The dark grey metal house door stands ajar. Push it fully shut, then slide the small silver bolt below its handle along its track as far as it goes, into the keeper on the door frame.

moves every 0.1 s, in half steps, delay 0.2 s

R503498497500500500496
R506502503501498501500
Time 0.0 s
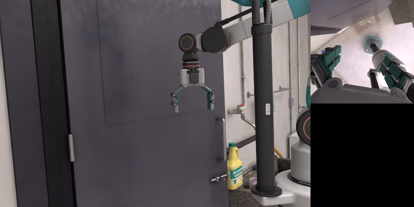C505 R536531532500600500600500509120e642439480

R510510512503496503484
R517522529506492503500
R521534547510488504482
R527546561513484507500
R533554570513482507480
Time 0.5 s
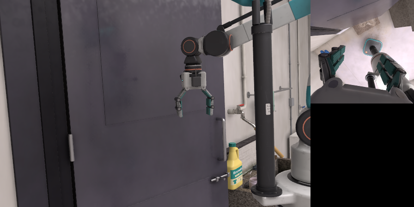C505 R538535537498600503599501514102e642439480

R535556574514482508500
R532558577517482508481
R532558574517480508500
R532556574516480507481
R534556575516482507500
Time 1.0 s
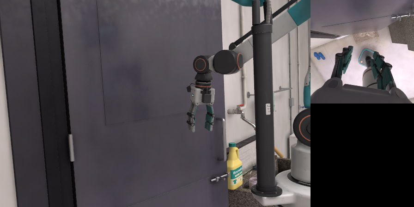C505 R546551557489598514595506531060e638439480

R534556575516482507481
R534556575516480507500
R534556575516480507481
R534558575517482508500
R534558575517482508480
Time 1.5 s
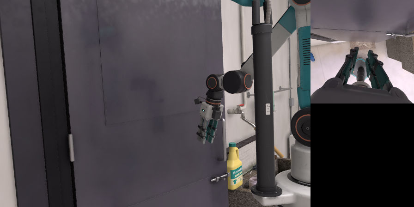C505 R555569580478594525586507551020e625439493

R534556575516482507500
R532556577514482505500
R531556578514482505500
R529554577513484504500
R527552577511486505500
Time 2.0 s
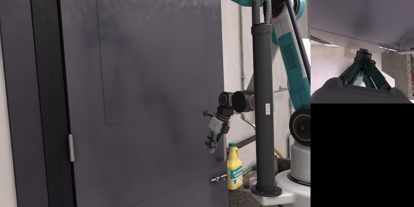C505 R563586602466588533575505566000e614445518

R525552576510488504500
R523548569509488503500
R519540559509490503500
R517528543506492503500
R512518528504496501500
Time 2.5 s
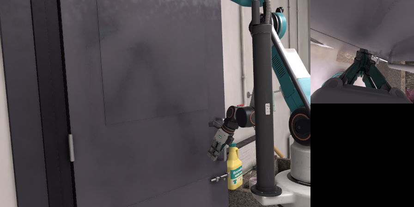C505 R569600621458583536567501575000e612455540

R507508512503498500500
R503500503
hold
hold
hold
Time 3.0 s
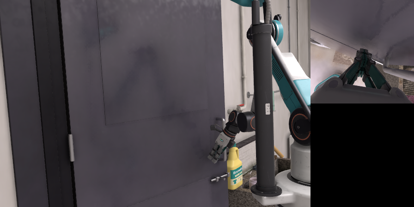C505 R570604626456582537564500577000e613461548

hold
hold
R503494497
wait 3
R497498506
R491498513
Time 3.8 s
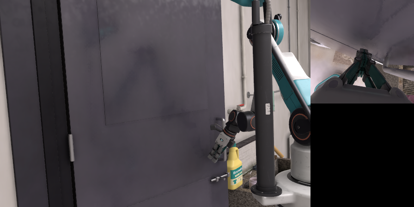C505 R570603626456582537564500577000e613460547

R488500516
R486498517
R484496520
R481496523
R473498532
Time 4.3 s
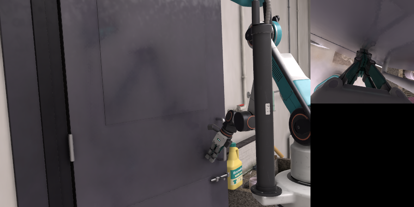C505 R567604630457582537564500577000e612461549

R467498538
R463498539
R463498539
R466496536
R467496535
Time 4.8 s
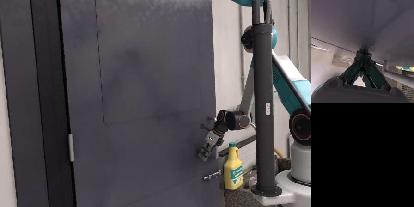C505 R558604640457582537564500577000e608465552

R468496531
R470496526
R474496525
R477496522
R478496518
